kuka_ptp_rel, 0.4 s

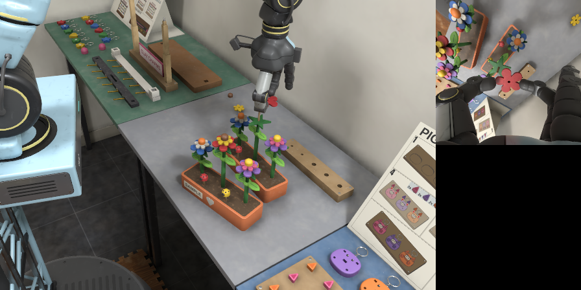R joints -11 24 -3 115 2 41 -47, 628 85 229, 0 0 -100, 60 80 0, 43, tips 0 -36 158, 30 111 168, 0 31 160, -30 101 173. Torso joints 498. Camera 276 -736 794, 21 75 -63, 97 -25 2

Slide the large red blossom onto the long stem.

PTP_REL {A1 0.43, A2 -1.30, A3 -0.26, A4 2.79, A5 -0.52, A6 -1.16, A7 -0.36}
GRIP(28.6)
